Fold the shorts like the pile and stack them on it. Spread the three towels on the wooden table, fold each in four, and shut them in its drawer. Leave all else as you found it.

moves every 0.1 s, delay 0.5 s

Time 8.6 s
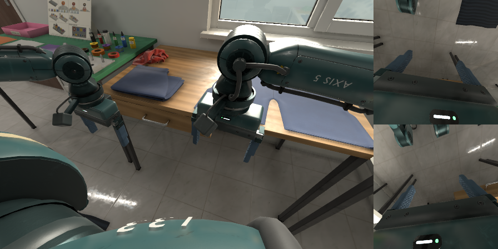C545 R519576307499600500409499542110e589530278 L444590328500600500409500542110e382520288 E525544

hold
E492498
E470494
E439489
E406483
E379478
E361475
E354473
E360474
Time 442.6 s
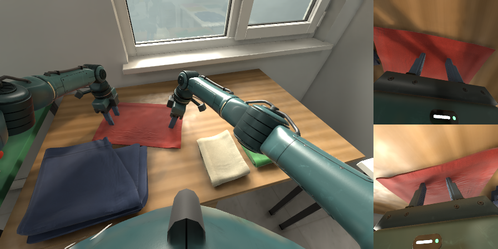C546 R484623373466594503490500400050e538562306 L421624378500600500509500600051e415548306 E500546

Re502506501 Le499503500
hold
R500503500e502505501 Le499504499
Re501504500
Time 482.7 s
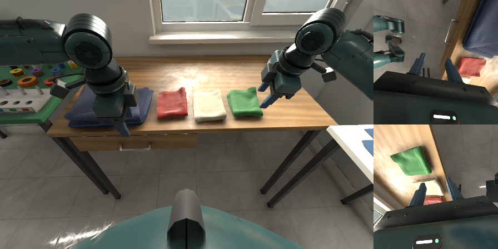C546 R558575351493593535490534407050e613554288 L461577323496599515495485599050e392518293 E500546

hold
hold
hold
L497508504504501499503
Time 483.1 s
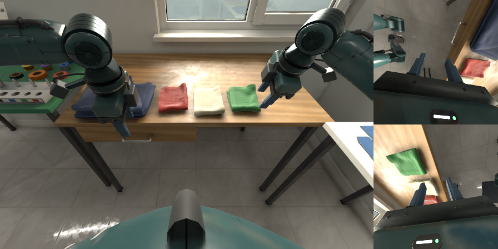C546 R558575351493593535490534407050e613554286 L461577323496599515495485599050e393518290 E500546

L494518509508502497497
L491525513511503496500
L489530515513504496496
L489531515515505495500
L489531515515504495500
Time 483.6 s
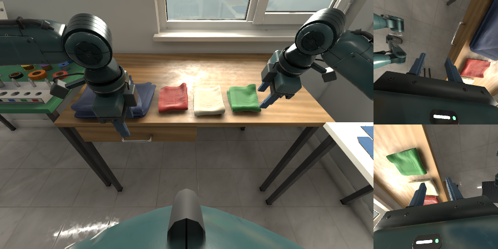C546 R558575350493593535490534407050e613554286 L461577323496599514495485599050e393518290 E500546

L489531516515504495500
L489531516515504495496
L489531515515504495500e487520484
L489530515515504496500
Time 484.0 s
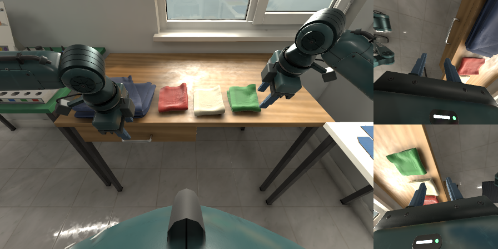C546 R558575350493593535490534407050e613554286 L458588328502595530498470595045e387525286 E500546

L489530515515504496500
L488530515515504495496
L488530515515505495500
L488529515515505495500
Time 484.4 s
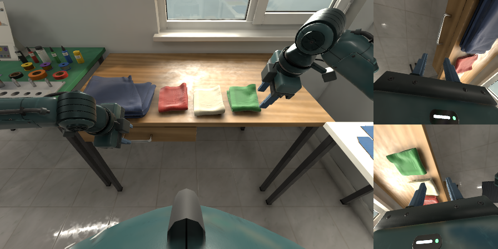C546 R558575350493593535490534407050e613554286 L453602335512586550501450586041e380536279 E500546

L488529514515504495500
L488529513514504495500
L491523511511503496500
L494516507508502497503
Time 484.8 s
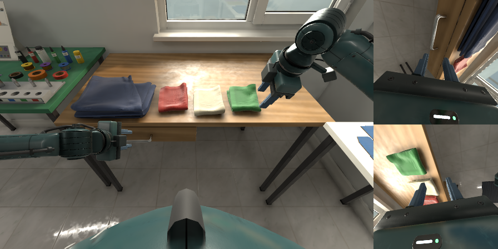C546 R558575350493593535490534407050e613554286 L449615341522571567502431573037e376545273 E500546

L497507504
L499502502501500500495
L500500501
hold
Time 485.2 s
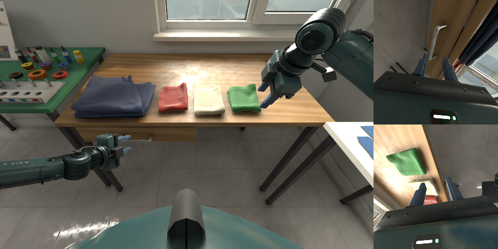C546 R558575350493593535490534407050e613554286 L444628347532554578502417556037e375558267 E500546

hold
hold
L502503504
L504506509500500499500
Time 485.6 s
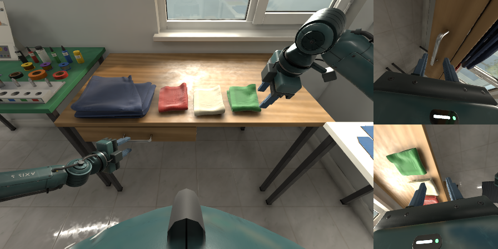C546 R558575350493593535490534407050e613554286 L442632349535547581501413550035e376563265 E500546

L505509513
L506510515501499500503
L507510516501499500500
L507509516500500500495
L505507513e509504512
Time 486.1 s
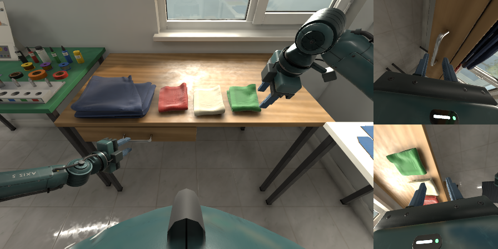C546 R558575350493593535490534407050e613554286 L443633350535547581501413550035e377564266 E500546

L504505509
hold
hold
hold
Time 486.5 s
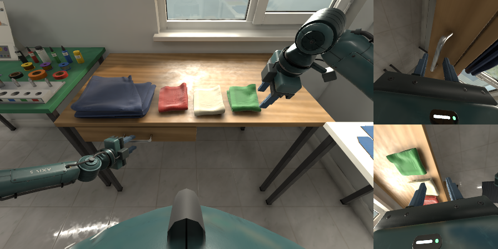C546 R558575350493593535490534407050e613554286 L446637357535546582500413549038e381568270 E500546

hold
hold
hold
hold
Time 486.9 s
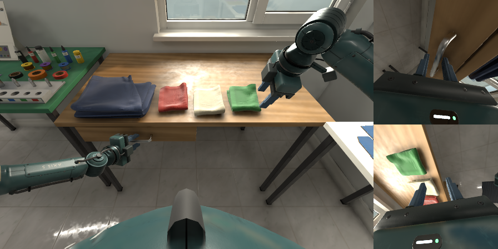C546 R558574350493593535490534407050e613554286 L447639361535546581500413549032e384570274 E500546

L499500501
hold
hold
hold
L500500500500500500489
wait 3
L500500500500500500489
hold
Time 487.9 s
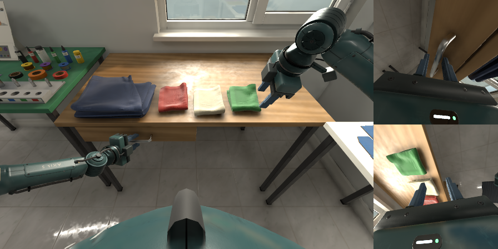C546 R558574350493593535490534407050e613554286 L447639361535546581500413549032e384570274 E500546

hold
hold
L500500500500500500494
L500500500500500500494
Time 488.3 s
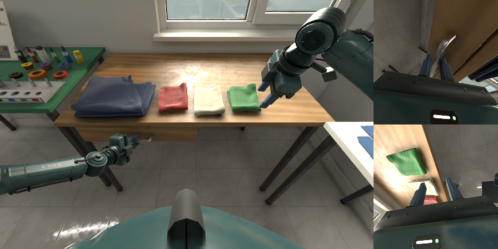C546 R558574350493593535490534407050e613554286 L447639361535546581500413549021e384570274 E500546

L500500500500500500494
hold
hold
hold
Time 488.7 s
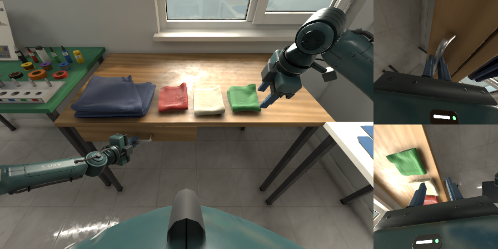C546 R558574350493593535490534407050e613554286 L447639361535546582500413549012e384570274 E500546

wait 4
L500500499
L500500497
L500500495
L500500494
L500500493
L500500493
L500500494
L500500494
L500500494
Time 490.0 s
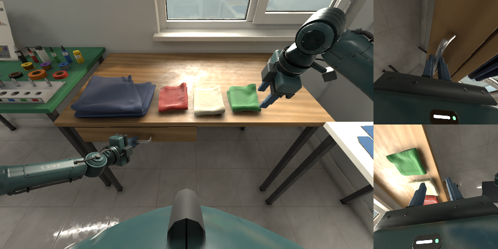C546 R558574350493593535490534407050e613554286 L447639360535546582500413549012e384570273 E500546

L500500494
L500500494
L500500494
L500500494
